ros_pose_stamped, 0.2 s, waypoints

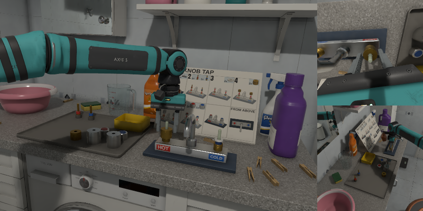R 664 -343 90, 0 0 -100, -26 97 0, 47. Camera -70 -622 381, 89 38 -26, 40 -91 4
pose: {position: {x: 0.6642, y: -0.3426, z: 0.0899}, orientation: {x: -0.131, y: 0.991, z: 0.001, w: 0.000}}
gripper: {position: 0.0466}

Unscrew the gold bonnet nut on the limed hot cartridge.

pose: {position: {x: 0.6637, y: -0.3419, z: 0.0904}, orientation: {x: 0.173, y: 0.985, z: 0.001, w: 0.000}}
